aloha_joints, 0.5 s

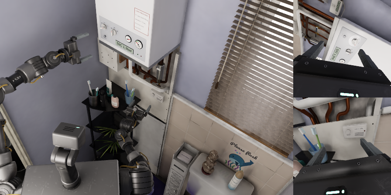R joints 33 8 -30 68 53 -24 5, 756 -349 1100, 85 -52 -6, -51 -85 7, 110. L joints 132 14 -123 74 2 2 -124, 722 -47 1612, 64 -76 -9, 21 6 98, 110. Torso joints 915. Camera -424 -175 2448, 67 -12 -73, -11 -99 6
[2.297, 0.237, -2.145, 1.300, 0.043, 0.037, -2.173, 1.00, 0.573, 0.135, -0.530, 1.195, 0.923, -0.418, 0.095, 1.00, 0.915]

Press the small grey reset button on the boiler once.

done
